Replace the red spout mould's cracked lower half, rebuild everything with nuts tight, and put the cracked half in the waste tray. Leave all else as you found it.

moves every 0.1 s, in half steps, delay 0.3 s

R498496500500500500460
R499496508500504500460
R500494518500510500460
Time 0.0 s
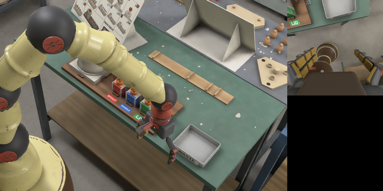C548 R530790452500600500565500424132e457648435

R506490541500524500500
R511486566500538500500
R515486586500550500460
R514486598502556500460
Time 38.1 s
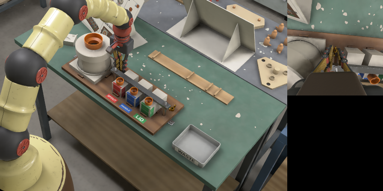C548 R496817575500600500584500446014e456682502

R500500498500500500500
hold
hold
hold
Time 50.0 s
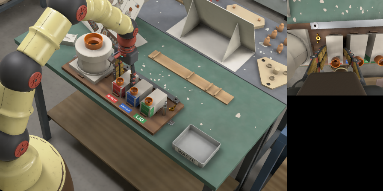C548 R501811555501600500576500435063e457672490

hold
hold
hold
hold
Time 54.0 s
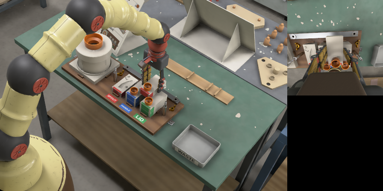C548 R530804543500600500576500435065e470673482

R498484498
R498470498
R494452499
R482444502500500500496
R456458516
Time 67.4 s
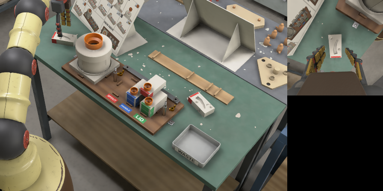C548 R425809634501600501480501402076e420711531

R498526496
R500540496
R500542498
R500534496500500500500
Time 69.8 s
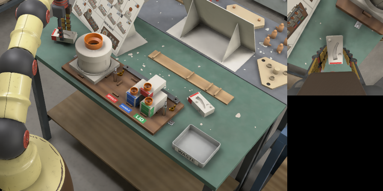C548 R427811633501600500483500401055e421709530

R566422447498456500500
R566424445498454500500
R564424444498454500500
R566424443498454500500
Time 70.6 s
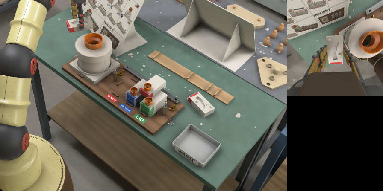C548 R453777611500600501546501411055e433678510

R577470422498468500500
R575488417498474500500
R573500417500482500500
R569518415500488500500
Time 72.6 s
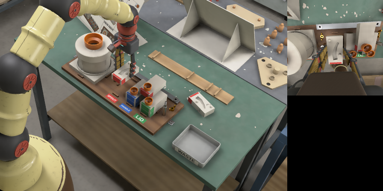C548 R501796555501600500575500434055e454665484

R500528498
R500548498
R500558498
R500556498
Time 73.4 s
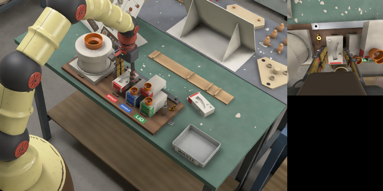C548 R502811556500600500575500434055e458673490

R498510496500500500515
R500506496500500500506
hold
R500498498
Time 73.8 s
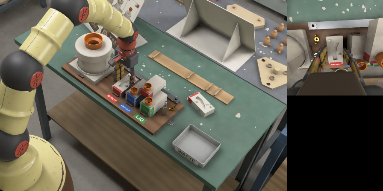C548 R502816555501600500575500434055e459675491

hold
hold
hold
hold
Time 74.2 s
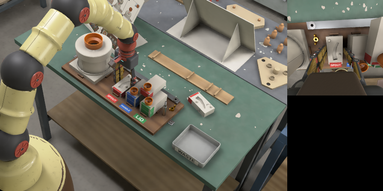C548 R502817556501600500575500434067e459675492

hold
hold
R498482496
R500464496
R500436498
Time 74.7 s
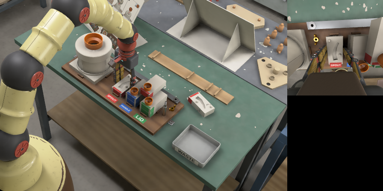C548 R502816555500600500575500434061e459675492

R498416496
R500404498
R506408497500500500505
R530436485
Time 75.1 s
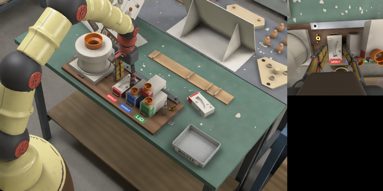C548 R502803555501600500575500434061e456669487

R557466474
R580488462500500502500
R591496459500500502500
R589498457
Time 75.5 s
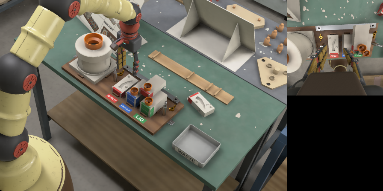C548 R507791553501600501575500434062e456664482

R581496460
R557498470
R534500481
R513500491
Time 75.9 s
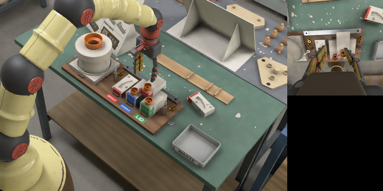C548 R528791544499600501575501434066e465667479

hold
hold
hold
R498512496
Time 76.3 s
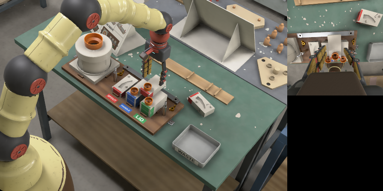C548 R531792543500600500575500434066e467668478

R498528498
R496544498
R500546500
R498538496
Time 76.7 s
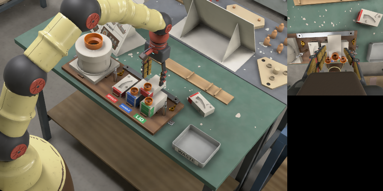C548 R530795542500600500575500434066e468669479

R498522496
R498508496
hold
hold
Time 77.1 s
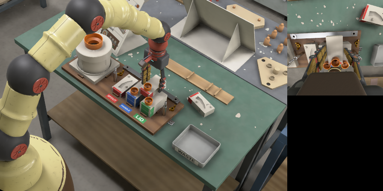C548 R530804543500600500575500434066e470673482

R500496498500500500479
hold
R500498498
hold
hold
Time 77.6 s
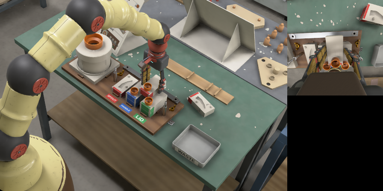C548 R530804543500600500575500434066e470673482

hold
hold
hold
R498494496
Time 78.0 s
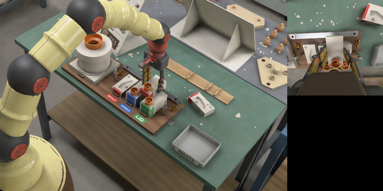C548 R530804543500600500575500434056e471673482

R498484496
R498470498
R494452501
R483446504
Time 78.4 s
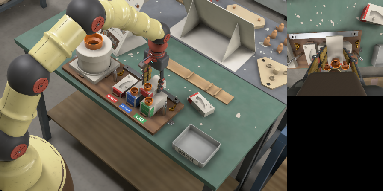C548 R530804542500600500575500434055e470673482

R458462516
R433484525
R416496533
R412496537
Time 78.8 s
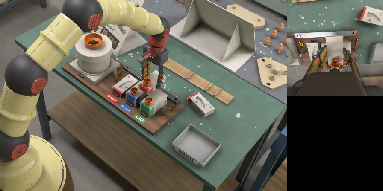C548 R526795544500600500575500434055e466668480

R416498533
R429502527
R454510515
R479516506
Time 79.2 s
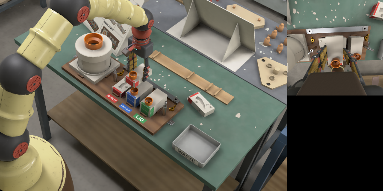C548 R510795552501600500575499434055e457665483

R496512500
hold
hold
hold
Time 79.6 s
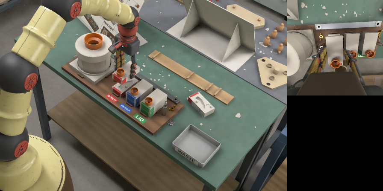C548 R502798555500600500575500434055e455666485

hold
R498512498
R498530498
R498542498
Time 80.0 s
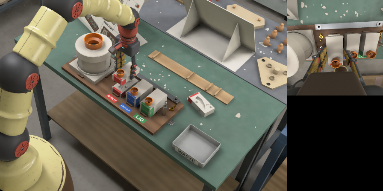C548 R502799555500600500575500434055e455666485

R498540498
R498528498
R498516496
R498510496
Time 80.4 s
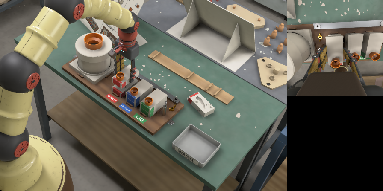C548 R502806555500600500575500434055e457670488

R498510496500500500515
R500506498500500500507
hold
hold
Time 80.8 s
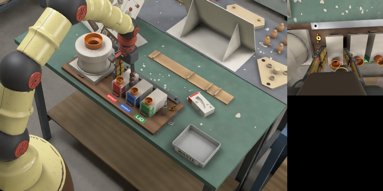C548 R501811555500600500575500434055e458672489

hold
hold
hold
hold
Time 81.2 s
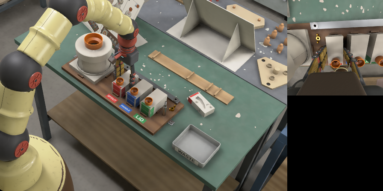C548 R502811555500600500575500434061e458673490

R500482496
R500462496
R500434498
R500420498500506500469
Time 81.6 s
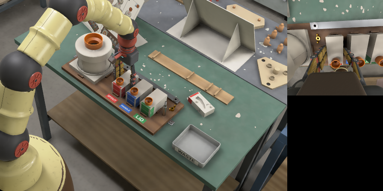C548 R502811555500600500575500434062e458672489

R514432505500528500500
R527462511500552500500
R541486516500578502500
R550494521500594500500
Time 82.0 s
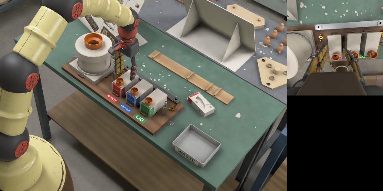C548 R502796556500600501570500428062e455666485

R552496522500600500500
R550496521500602500500
R548496521500602498500
R548500519500598498500
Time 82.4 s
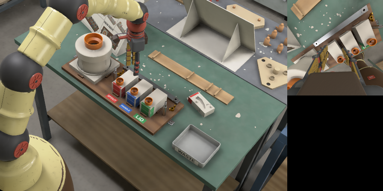C548 R512795561500600500512500401046e460670488

R541510516502582498500
R529526511502560498500
R514556503500532500500
R502578498
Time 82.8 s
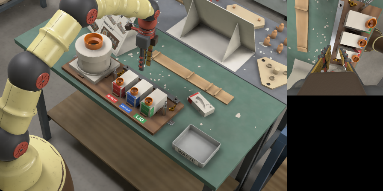C548 R523796565500600500446500416031e466676492

R498570498
R498542498
R500516496
R499502494502500498500
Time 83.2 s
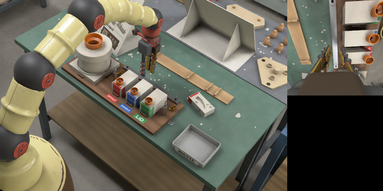C548 R524811566499600499434499425031e470685496

hold
hold
R498510498
R500522498
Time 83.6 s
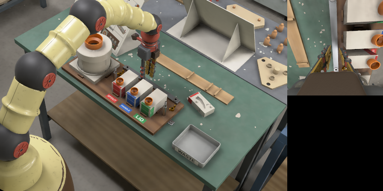C548 R524813566500600500434500425031e470685496

R500528498
R500522498
R498512496
hold
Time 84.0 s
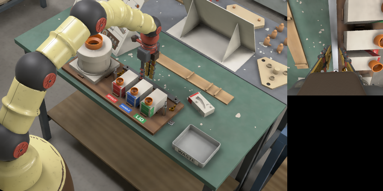C548 R524818566500600500434500425031e471688498

hold
R500496498502500500481
hold
R500498498500500500500
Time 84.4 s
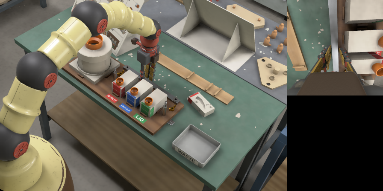C548 R524819566500600500434500425031e471689498

hold
hold
hold
hold
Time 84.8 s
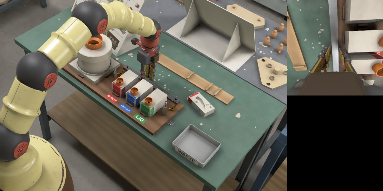C548 R524819566500600500434500425027e471689498

hold
hold
hold
R500494496
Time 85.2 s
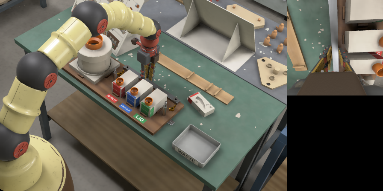C548 R524819566500600500434500425024e471689498

R500486496
R500474496
R500454498
R498438498
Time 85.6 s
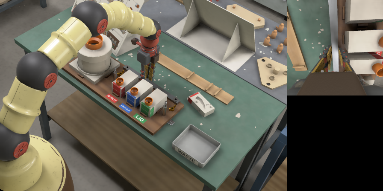C548 R524819566500600500434500425023e471688498

R500428498
R498426496
R498426496
R497430492
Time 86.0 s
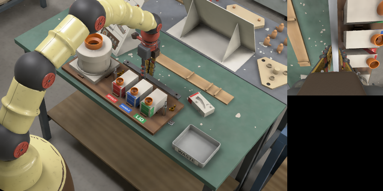C548 R524806566500600501434501425023e469682495

R486446476
R472464457
R464480444
R462488440
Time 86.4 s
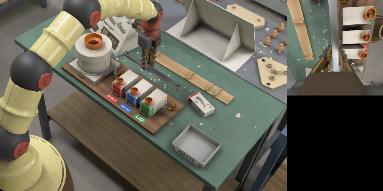C548 R522794563500600501434501425023e466675490

R460496440
R464500444
R474508459
R486514476
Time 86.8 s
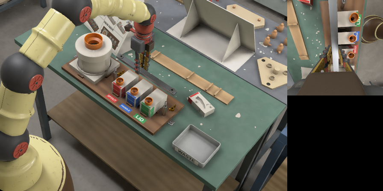C548 R515793553501600501434501425023e460666482

R495512489
hold
hold
Re505496509
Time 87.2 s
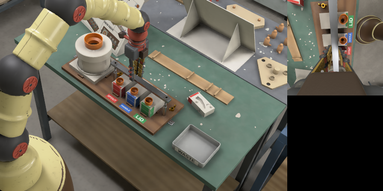C548 R511796547500600500434500425023e458665480

hold
hold
R498500498
R498502498
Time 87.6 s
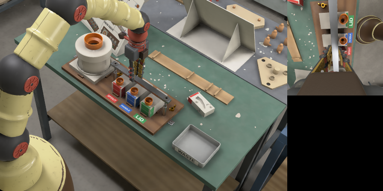C548 R511796547500600501434501425023e458664480

R498502496500500498500
R500500496
R500500496
R500502498
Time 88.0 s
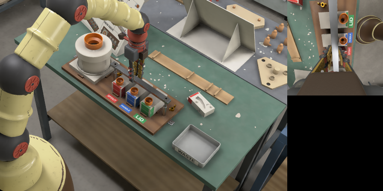C548 R511797547501600501434501425023e458665480

R500502498
R500502498
R500500498
R498500496
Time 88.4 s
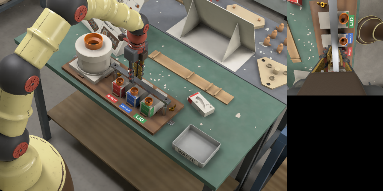C548 R511799547501600501434501425023e459665481

R498498496
hold
hold
R500504498
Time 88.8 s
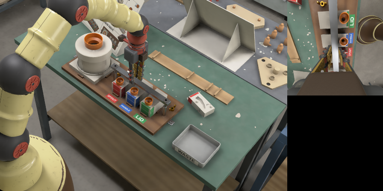C548 R511800547501600501434501425023e459665481

R500512498
R500518496
R500516496
R498512496
R498510498500500500514
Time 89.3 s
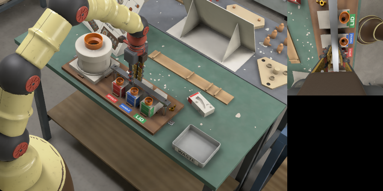C548 R511803547501600501434501425023e460667482

R498504498500500500506
R500500496
hold
hold
